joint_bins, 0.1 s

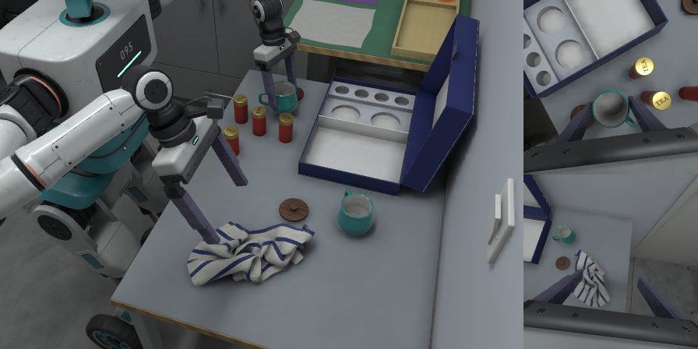R joints 118 61 -93 119 -89 89 58, 470 -259 273, 42 0 -91, 0 -100 0, 128. L joints 93 82 -101 124 -99 72 22, 398 341 70, 20 -8 -98, -36 -93 0, 83. Torso joints 315. Base. Camera 717 -773 945, -23 65 -72, 95 32 -1

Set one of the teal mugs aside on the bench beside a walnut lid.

128 128 128 128 128 128 128 255 125 128 127 127 126 125 128 145 128 128 128 128
